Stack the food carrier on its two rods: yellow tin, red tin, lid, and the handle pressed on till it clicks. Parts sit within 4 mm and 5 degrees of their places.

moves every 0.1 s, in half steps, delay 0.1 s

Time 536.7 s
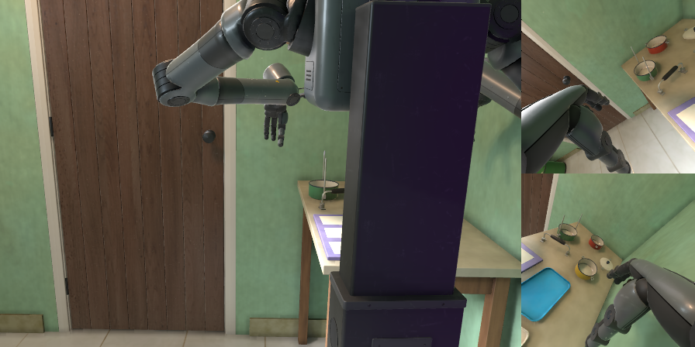C514 R655545583501600501494499600096t517487622i529606624m506607625r482607621e669527475 L519554602500600500506500400096t517513622i529394623m506393625r482393621e454508514

hold
L500500493
L502500484
L502498467
L503498447
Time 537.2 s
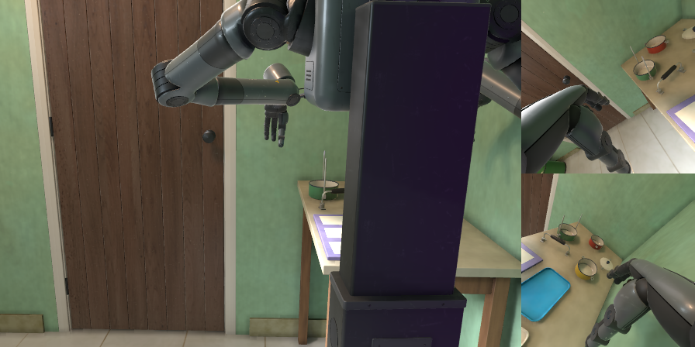C514 R655545583500600500494500600096t517487622i529606624m506607625r482607621e669527475 L520554600500600500506500400096t517513622i529394623m506393625r482393621e454508513

L504500427
L505500415
L507500411e474494455
L506500409e477490455
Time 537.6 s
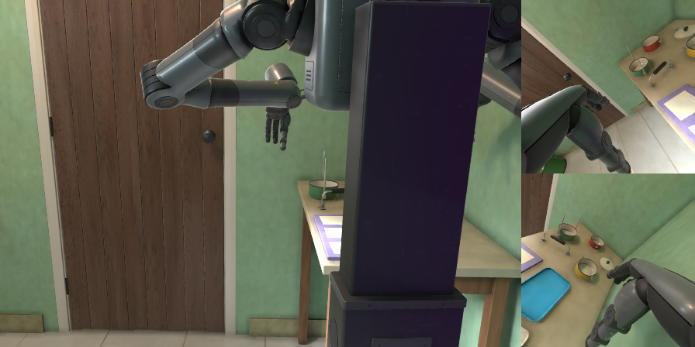C514 R655545583500600500494500600096t517487622i529606624m506607625r482607621e669527475 L521554584500600501506501400096t517513622i529394623m506393625r482393621e449508505

L507500411e479492454
L507500411
L511500423e505540436
L511498442498502501500e557616399
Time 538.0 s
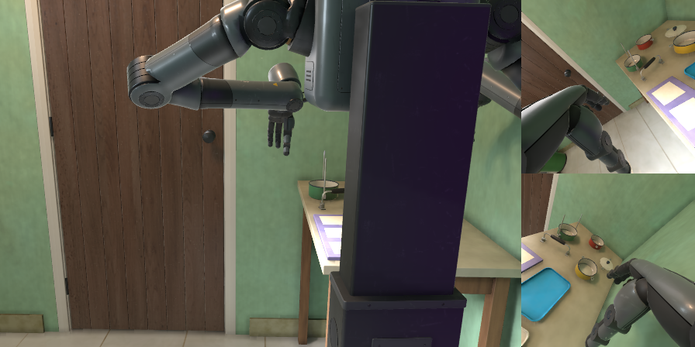C514 R655545583500600500494500600096t517487622i529606624m506607625r482607621e669527475 L522554565500600501506501400096t517513622i529394623m506393625r482393621e445507495

L509500456e616660364
L500502461e650644358
L500502468e650598382
L498502479498498501500e619554420
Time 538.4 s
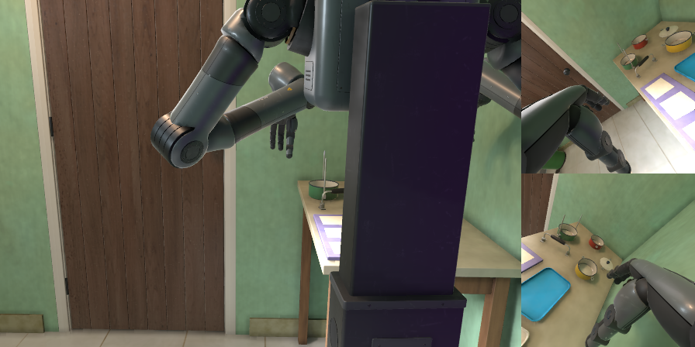C514 R655545582501600500494500600096t517487622i529606624m506607625r482607621e669527475 L523553555501600500505500400096t517513622i529394623m506393625r482393621e465533469

L497502492e564522462
L497502499e519506489
Le502502499
hold
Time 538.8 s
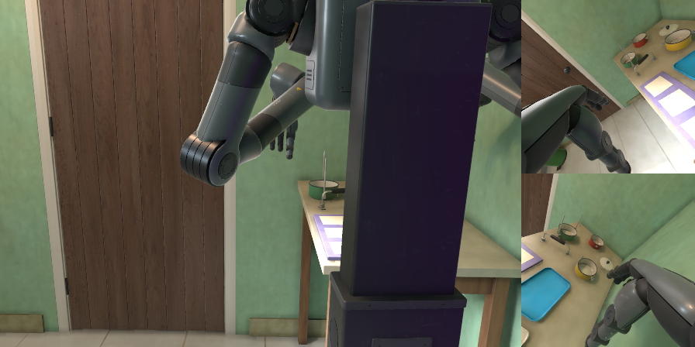C514 R655545583500600500494500600096t517487622i529606624m506607625r482607621e668527475 L523554553500600500506500400096t517513622i529394623m506393625r482393621e480540458

B500500501
B499500505
B498500512
B496500520
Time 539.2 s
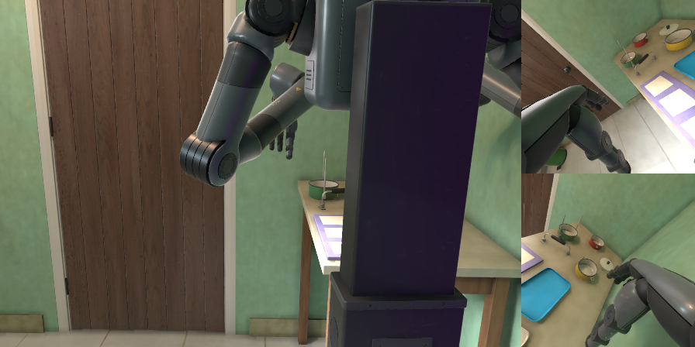C514 R654545583500600501493500600096t517487622i529606624m506607625r482607621e668527476 L522554553500600500507500400096t517513622i529394623m506393625r482393621e481540457

B495500527
L496500498 B493500533
R497498499 B492500539
B491500545
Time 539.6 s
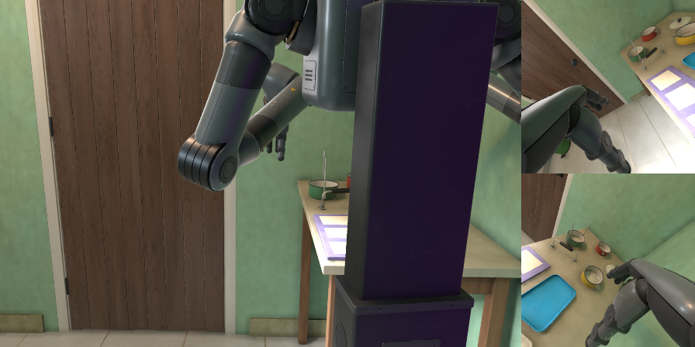C514 R644545588500600500485500599096t517487622i529606624m506607625r482607621e667527481 L515554547500600499515499401096t517513622i529394623m506393625r482393621e481540450

B490500551
B488499557
R497500499 B487499562
Le508504497 B486499567
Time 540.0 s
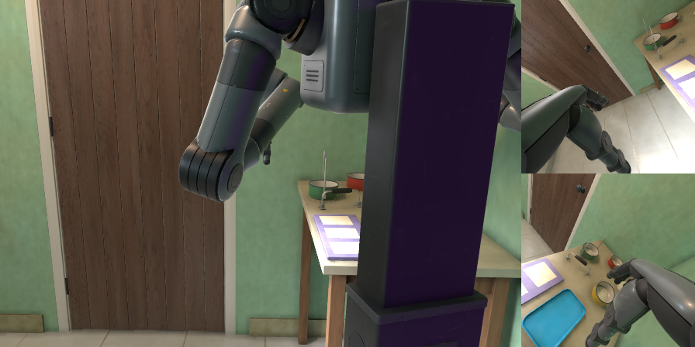C514 R624545594500600501470500595096t517487622i529606624m506607625r482607621e664527491 L503554533500600499530499405096t517513622i529394623m506393625r482393621e484540433

B486499570
L499500498 B485499574
B484499578
B483499581
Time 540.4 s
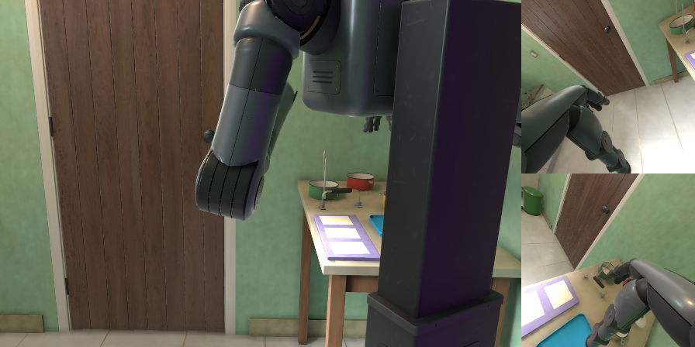C514 R595545597500600501451500587096t517487622i529606624m506607625r482607621e656527505 L489554512500600500550499413096t517513622i529394623m506393625r482393621e493540412

B483499584
R499498498 B483498585
B483498587
B482498587
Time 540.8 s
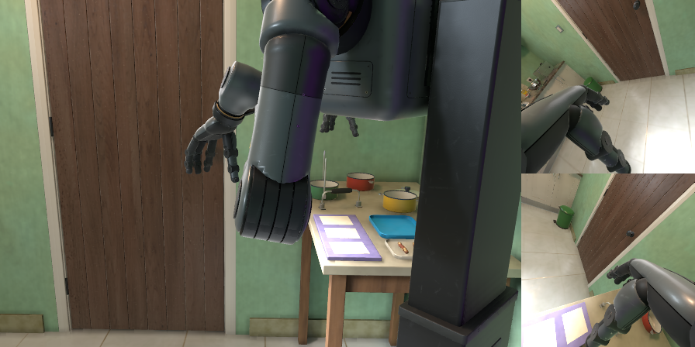C514 R562544594500600501431500572096t517487622i529606624m506607625r482607621e644527519 L480554485500600500570499428096t517513622i529394623m506393625r482393621e509540389

B482498586
B482498585
B483498584
B483498582
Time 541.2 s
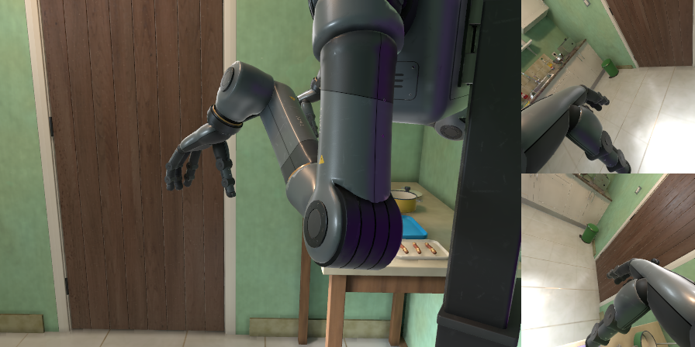C514 R529544581500600501414500552096t517487622i529606624m506607625r482607621e628527530 L478554455501600500586499448096t517513622i529394623m506393625r482393621e531540369

B484498580
B484498577
B485498573
R501500502 B486498569
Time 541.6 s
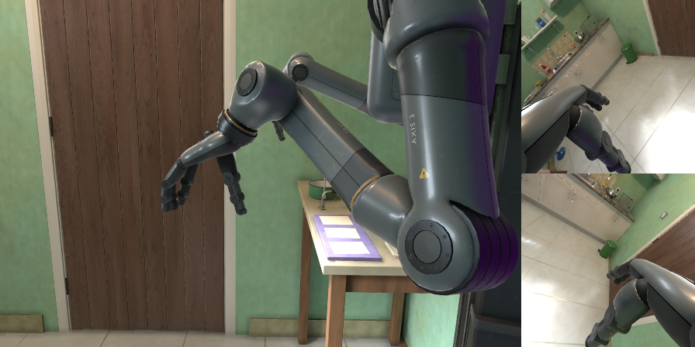C514 R503544562500600501405500530096t517487622i529606623m506607625r482607621e610527537 L483554428501600500595499470096t517513622i529394623m506393625r482393621e555540357

B487499565
B487499561
B488499556
L501500502 B490499551
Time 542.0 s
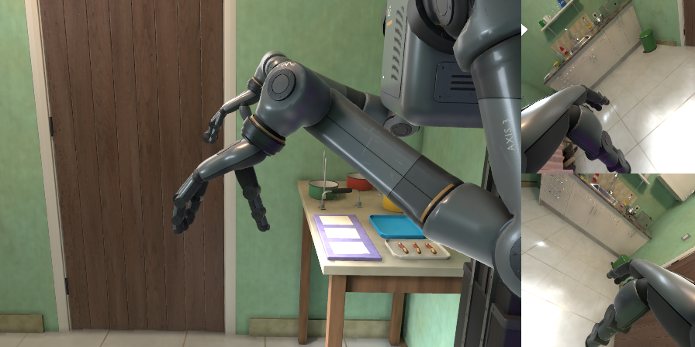C514 R484544541500600501400500509096t517487622i529606624m506607625r482607621e592527539 L493554406501600500600499491096t517513622i529394623m506393625r482393621e582540351

B491499545
R501500502 B492499540
B494499533
B495499526
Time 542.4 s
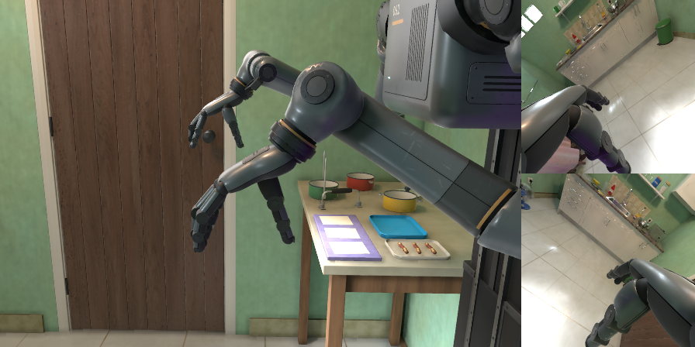C514 R476544529500600501400500498096t517487622i529606624m506607625r482607621e585527538 L500554395500600500600500502096t517513622i529394623m506393625r482393621e593540350

L498500501 B496499520
B497499514
R501502502 L499500503e494498492
Le497498492 B502499500
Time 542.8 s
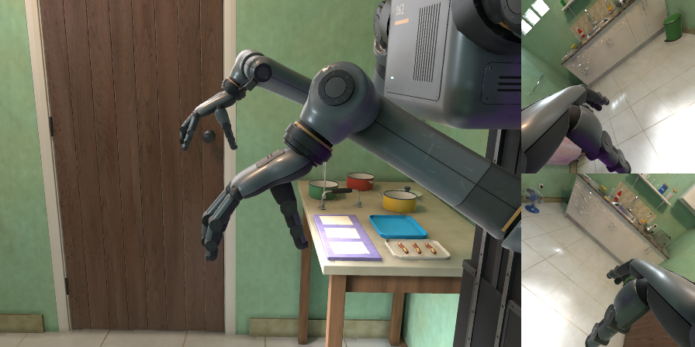C514 R473544522499600501400500493096t517487622i529606623m506607625r482607621e580527537 L504554390500600500600500507096t517513622i529394623m506393625r482393621e600540350

R499500503 B505499494
B509499490
B513499486
B518499482
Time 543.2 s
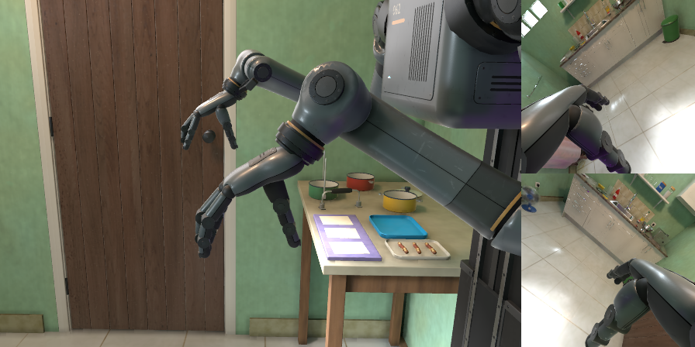C514 R473544526499600501400499496096t517487622i529606623m506607625r482607621e581527537 L500554393500600500600500505096t517513622i529394623m506393625r482393621e596540349

B522499478
B525499475
R498502501 B529499471
L498500501 B533499466
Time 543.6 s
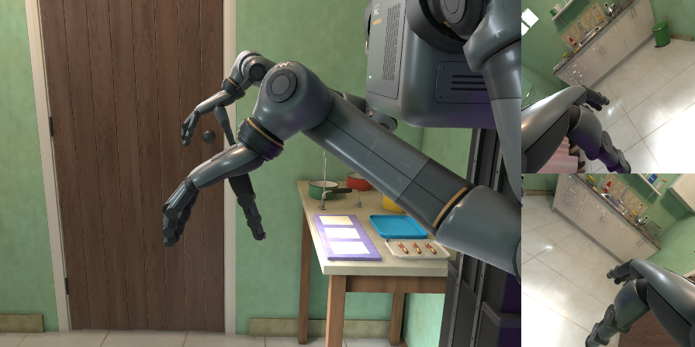C514 R471544536499600501400499504096t517487622i529606623m506607625r482607621e580527538 L487554401500600500600500496096t517513622i529394623m506393625r482393621e580540349

B537498461
B540498456
B543498453
R499500503 B546498449
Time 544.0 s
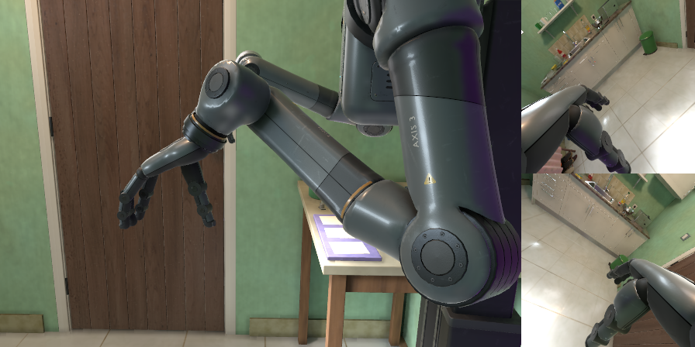C514 R470544554500600501402499519096t517487622i529606623m506607625r482607621e577527539 L465554418500600500598500481096t517513622i529394623m506393625r482393621e546540353

R501500502 B549498444
L499500503 B553497440
B556497436
B558497433
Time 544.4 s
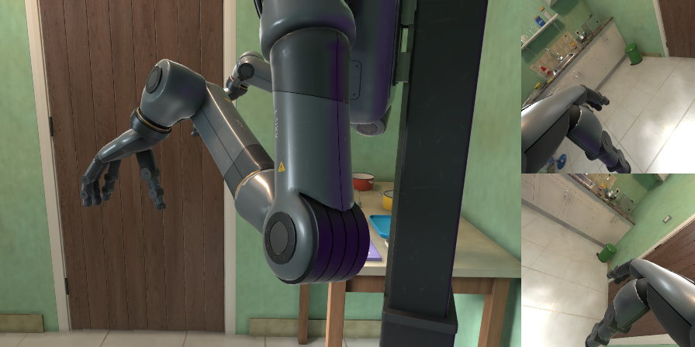C514 R472544572500600501406499535096t517487622i529606623m506607625r482607621e576527541 L445554439500600500594500465096t517513622i529394623m506393625r482393621e519540361

B560496430
B562496426
B564495423
B566495422
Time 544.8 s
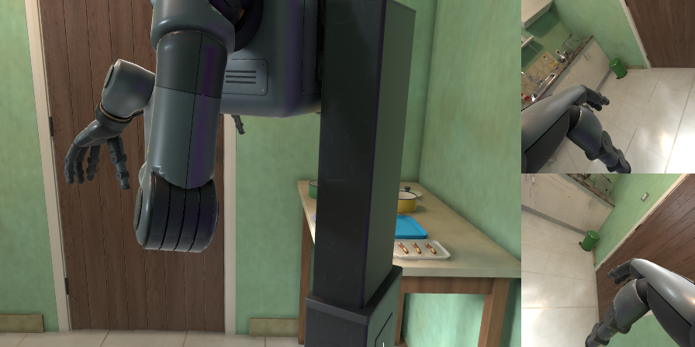C514 R478544597500600501416500554096t517487622i529606623m506607625r482607621e573527544 L423554473501600500584499446096t517513622i529394623m506393625r482393621e479540380

R502502503 B568495419
B569495419
B570494416
B571494415
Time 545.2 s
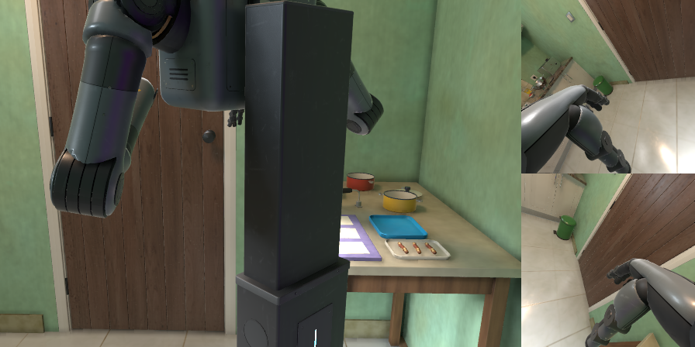C514 R495545625500600501435500576096t517487622i529606623m506607625r482607621e571527548 L407554522501600500566499425096t517513622i529394623m506393625r482393621e432540421

B572494415
B572494416
B573494415
R503500501 B573494415
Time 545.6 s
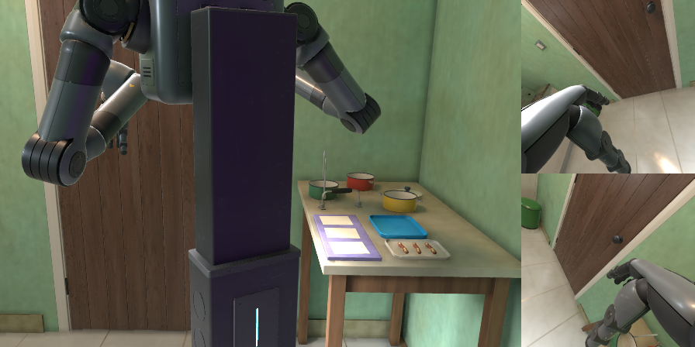C514 R518545647500600501457500590096t517487622i529606623m506607625r482607621e571527552 L406554570500600500544499410096t517513622i529394623m506393625r482393621e403540466

B572494415
B571494415
L504498499501502502500 B571494417
B570494419
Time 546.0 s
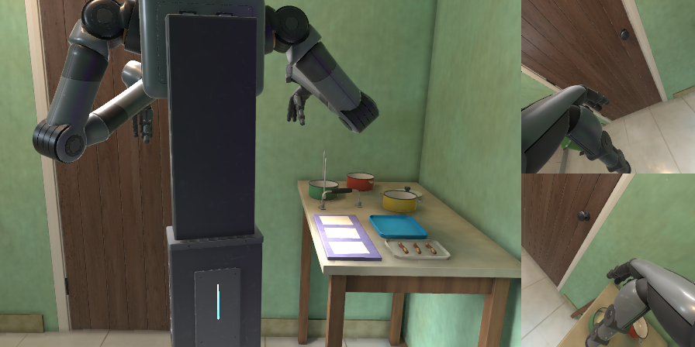C514 R545544661501600501482500598096t517487622i529606623m506607625r482607621e571527556 L417554616500600500518500402096t517513622i529394623m506393625r482393621e387540517

B569494420
B568495422
B566495425
B564495427
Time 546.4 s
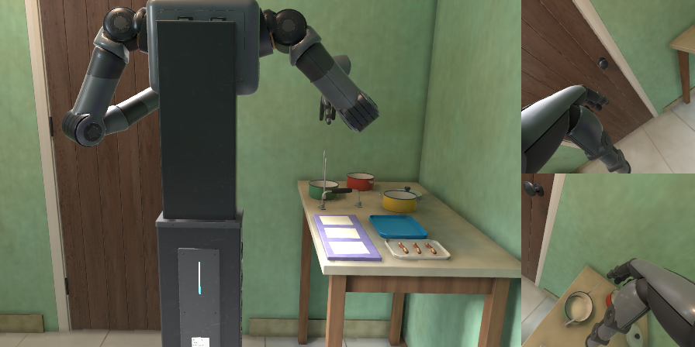C514 R573545668501600500506500600096t517487622i529606623m506607625r482607621e573527560 L437554656500600500493500400096t517513622i529394623m506393625r482393621e384540567

R502500499 B561495428
B559496432
B557496436
B555497439
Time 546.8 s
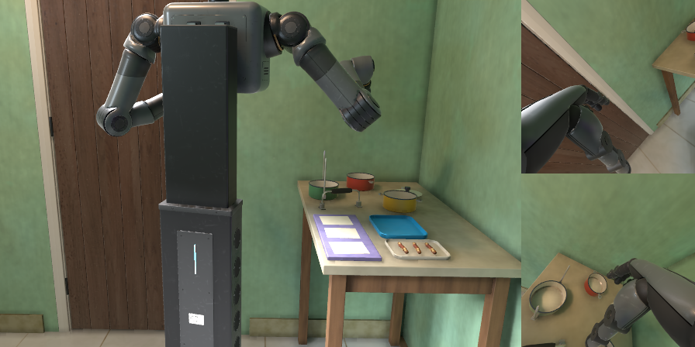C514 R596545669501600500525500597096t517487622i529606623m506607625r482607621e574527562 L461554683500600500474500403096t517513622i529394623m506393625r482393621e389540601

B552497442
B549497446
L499500498500498500500 B546498448
B542498453
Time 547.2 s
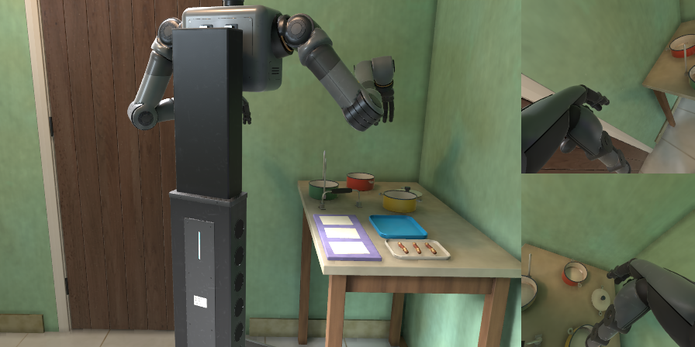C514 R617545665501600500543500590096t517487622i529606623m506607625r482607621e576527564 L487554704500600500457500410096t517513622i529394623m506393625r482393621e402540637

R499500498 B538498457
L498498497 B535498461
B532499467
B528499472
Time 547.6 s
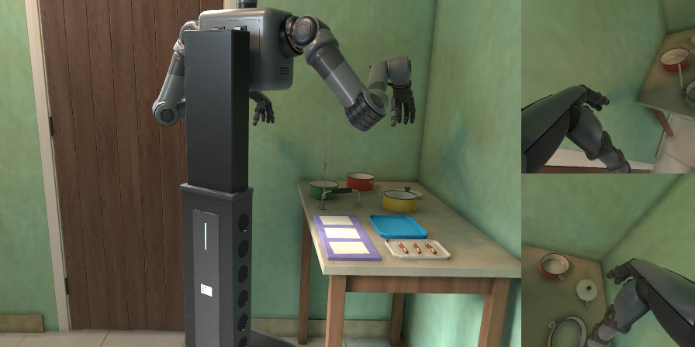C514 R632545659501600500555500583096t517487622i529606623m506607625r482607621e578527565 L509554716500600500445500416096t517513622i529394623m506393625r482393621e416540663

B524499475
R497498499 B520500479
B517500484
R497498499 L496498498 B513500487
